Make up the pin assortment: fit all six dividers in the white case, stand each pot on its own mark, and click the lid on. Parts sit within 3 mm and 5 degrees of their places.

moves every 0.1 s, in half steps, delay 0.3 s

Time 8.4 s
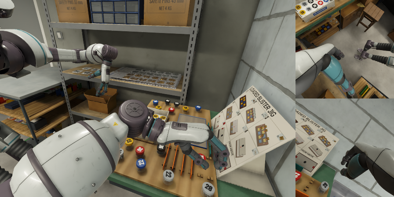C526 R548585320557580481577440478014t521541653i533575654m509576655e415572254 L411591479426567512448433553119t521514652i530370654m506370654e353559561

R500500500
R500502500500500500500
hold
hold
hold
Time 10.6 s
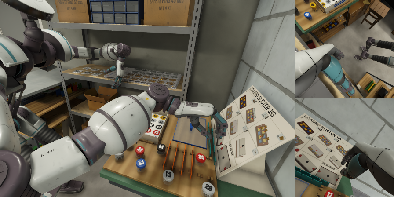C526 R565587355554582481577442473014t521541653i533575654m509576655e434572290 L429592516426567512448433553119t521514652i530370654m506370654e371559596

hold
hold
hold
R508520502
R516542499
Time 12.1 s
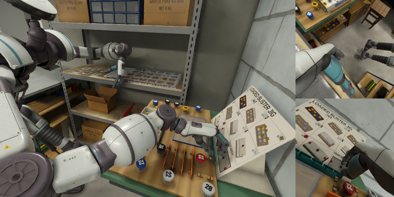C526 R574612356554582481578443474014t521541653i533575654m509576655e436582298 L430592517427567513448433553119t521514652i530370654m506370654e373559598

Re502492496
hold
hold
hold
hold
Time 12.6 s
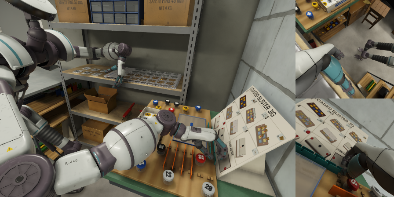C526 R574617356554582481578443474014t521541653i533575654m509576655e435584299 L430592517426567513448433553119t521514652i530370654m506370654e373559598

hold
R501498498
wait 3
R499500502
R499500506
R502500510
R503500513
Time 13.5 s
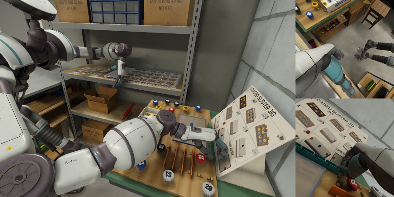C526 R574616356554582481578443474014t521541653i533575654m509576655e435583299 L430592517426567513448433553119t521514652i530370654m506370654e373559598

R505500516
R506500519
R507500521
R507500526
R508500529
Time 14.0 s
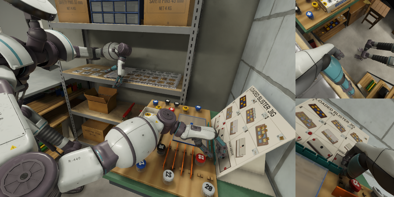C526 R575616359554582481578443474014t521541653i533575654m509576655e436584300 L430592517426567513448433553119t521514652i530370654m506370654e373559598

R510500530
R509500522
R504500518
R502500510
hold
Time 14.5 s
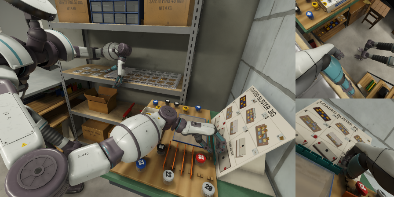C526 R577616365554582481578443474014t521541653i533575654m509576655e440585305 L430592517426567513448433553119t521514652i530370654m506370654e373559598

hold
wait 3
R500502500
hold
hold
hold
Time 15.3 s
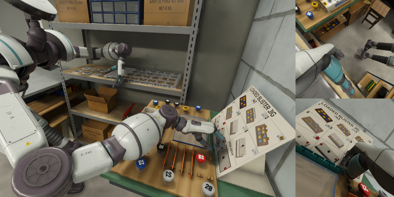C526 R577616367554582481578443474014t521541653i533575654m509576655e441586307 L430592517426567513448433553119t521514652i530370654m506370654e373559598

R502498505
R504498513e509494509
R508498524
R509500531
R510502538
R513500540
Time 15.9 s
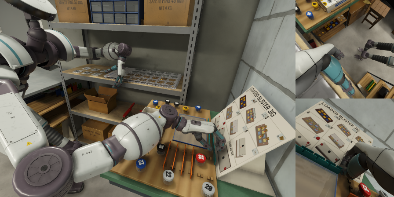C526 R578616368554582481578443474014t521541653i533575654m509576655e442586308 L430592517426567513448433553119t521514652i530370654m506370654e373559598

R515500541
R513500542e521500533
R513500542e522498531
R513498540
R513502538
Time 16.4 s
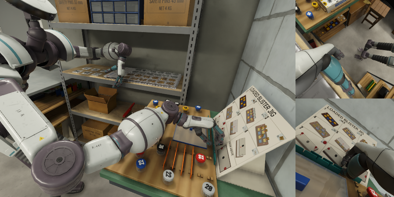C526 R581617377554582481578443474014t521541653i533575654m509576655e446587315 L430592517426567513448433553119t521514652i530370654m506370654e373559598

R511498532
R507500526
R506498519
R504500511
hold
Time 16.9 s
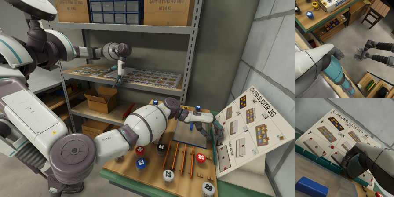C526 R584617387554582481578443474014t521541653i533575654m509576655e451587323 L430592517426567513448433553119t521514652i530370654m506370654e373559598

R498500499
R497496492
R495482493
R492462498e504480488
R493442519e513472500
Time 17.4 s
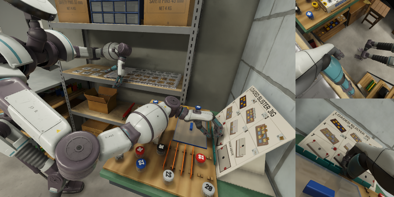C526 R585616389554582481578443474014t521541653i533575654m509576655e452588325 L430592517426567513448433553119t521514652i530370654m506370654e373559598

R496434538501500503500
R508454569502500510500
R522476594505500516500e546480583
R530496609507500521500e551478604
R530498609508500524500e547474611
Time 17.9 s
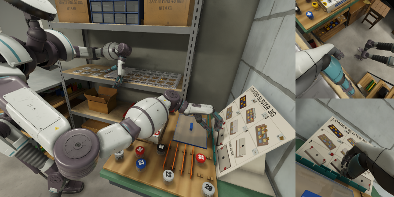C526 R584606392554582481578443474014t521541653i533575654m509576655e454583325 L430592517426567513448433553119t521514652i530370654m506370654e373559598

R530500606507500526500e542472617
R530498605508500524500e539466620
R531502603508500524500
R531504598506500523500
R533504586506500519500
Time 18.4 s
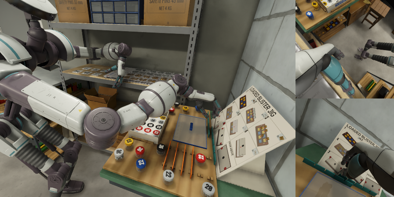C526 R590604417538592486587460471014t521541653i533575654m509576655e466578350 L430592517426567513448433553119t521514652i530370654m506370654e373559598

R531506572505500512500
R529508555502500505500
R522508540
R514506521
R506504505501500498500
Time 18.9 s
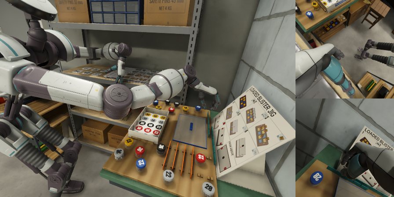C526 R598605440520598492593479469014t521541653i533575654m509576655e472568380 L430592518426567513448433553119t521514652i530370654m506370654e373559598

hold
hold
hold
R503520499500504500500e498498508
R505540498500508500500e499496515
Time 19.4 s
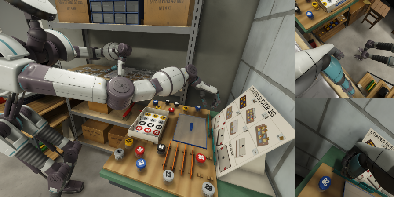C526 R601607446519598492593479469014t521541653i533575654m509576655e472565390 L430592517426567513448433553119t521514652i530370654m506370654e373559598

R505552498500508500500e498496517
R503550499501506498500e500498509
R502540501e499498506
R499532497e503500504
R500516500
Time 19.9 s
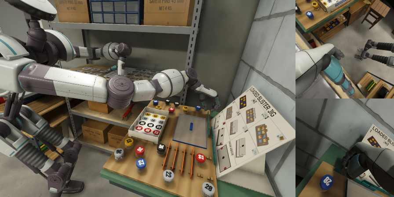C526 R602613445519598492591479465014t521541653i533575654m509576655e472565392 L430592517426567513448433553119t521514652i530370654m506370654e373559598

hold
R500500500
hold
hold
Rt500505500i500497500m500496500
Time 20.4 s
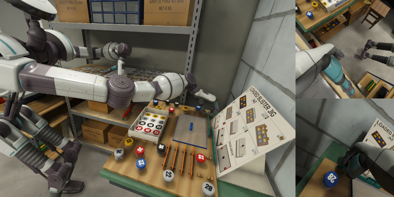C526 R602619445520598492591479464014t521541653i533575654m509576655e472564393 L430592517426567513448433553119t521514652i530370654m506370654e373559598

Rt500506500i500496500m500495500
Rt500506500i500495500m500495500
Rt500506500i500495500m500494500
Rt500505500i500495500m500495500
Rt500503500i500495500m500494500
Rt501505498i500498499m500497498
Rt502515494i499495497m500494496
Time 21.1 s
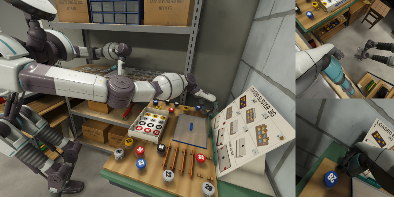C526 R602619445520598492591479464002t521547654i533570655m509570655e472564392 L430592517426567513448433553119t521514652i530370654m506370654e373559598

Rt503523491i498492496m499491494
Rt503524490i498490496m499490494
R500500500m499489495
hold
Rt502522491
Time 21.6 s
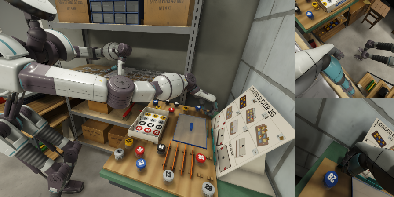C526 R602620445520598492591479464000t522550653i534568654m509568654e472564392 L430592517426567513448433553119t521514652i530370654m506370654e373559598

hold
hold
R500474500e508478493
R500444500e512462486
R498408499e513452478
R487400500e513458470
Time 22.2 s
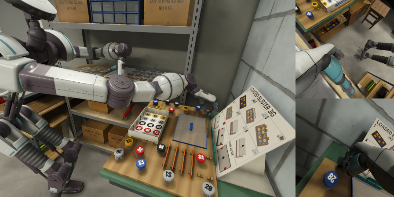C526 R602620445520598492591479464000t522550653i534568654m510568654e472564392 L430592517426567513448433553119t521514652i530370654m506370654e373559598

R457412496501500503500e511474438
R420440494e506498407
R394472489503498504500e499520390
R383492488e494528396
R380502489504498506500e489528410
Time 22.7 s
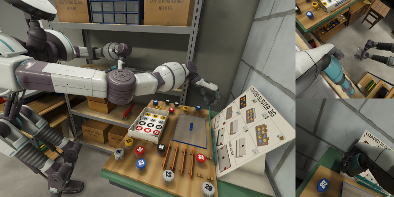C526 R599600445520598492591479464000t522550653i534568654m510568655e475555384 L430592518426567512448433553119t521514652i530370654m506370654e373559598

R378504493503498508500e487528424
R378500493e485524432
R377504490501498507500e485524441
R379504491501498507500e484524447
R379502491503498508500e484522452
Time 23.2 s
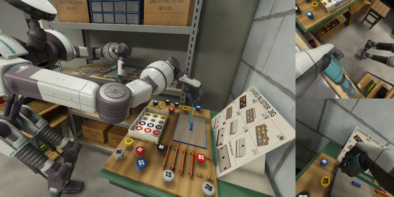C526 R570596443519598495592481465000t522550653i534568654m510568655e473561359 L430592517426567512448433553119t521514652i530370654m506370654e372559598

R378502493e484522456
R381502492502498505500e484522461
R385504494502498505500e485522468
R393506491502498505500e486520475
R405512493e487522485
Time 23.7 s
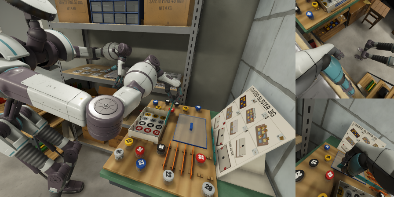C526 R540596442516599498593484466000t522550653i534568654m510568655e468567345 L430592517426567512448433553119t521514652i530370654m506370654e373559598

R422518495500500504500e489522490
R447526498e491520496
R471530499
R489522499
R497510501
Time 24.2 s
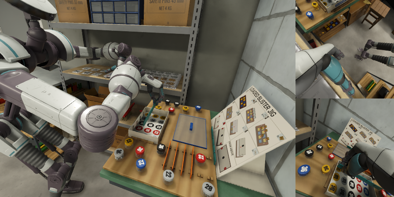C526 R514598440514599499593486467000t522550653i534568654m510568655e464573339 L430592517426567512448433553119t521514652i530370654m506370654e373559598

R499502502499500502500
hold
R500500500t503522492m498489494
R502510501500500504500
R504528502500500509500
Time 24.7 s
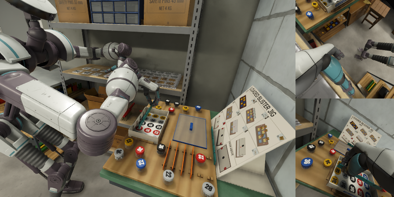C526 R510602440513599499594487467000t522550653i534568654m510568655e463575338 L430592517426567513448433553119t521514652i530370654m506370654e373559598

R503536504499500511500
R501530503
R500516500
R496508494
R497502492
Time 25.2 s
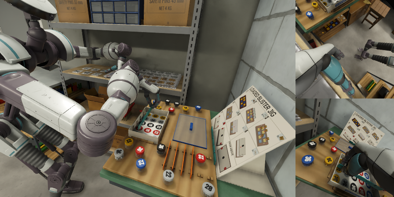C526 R511607440508600499594492467000t522550653i534568654m509568654e463578339 L430592517426567513448433553119t521514652i530370654m506370654e373559598

hold
R500502500
R502506501497500501500
R502510501495500502500
R502510501495500502500
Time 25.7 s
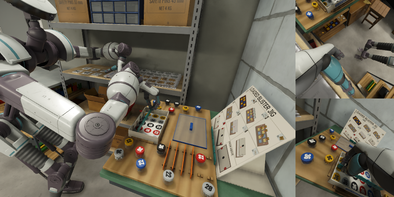C526 R510609440507600499594493467000t522550653i534568654m509568654e462579338 L430592517426567513448433553119t521514652i530370654m506370654e373559598

R499508502
R499504502497500501500e504494502
hold
hold
hold
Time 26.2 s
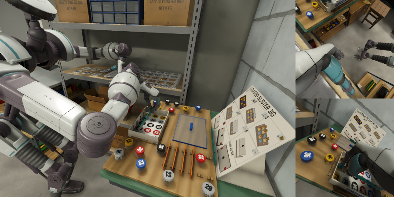C526 R510611440506600496594493467000t522550653i534568654m509568654e462579339 L430592517426567513448433553119t521514652i530370654m506370654e373559598

R500502500503498499500
R500504500
R501510498
R500514500t503522491i497489495
R500520500
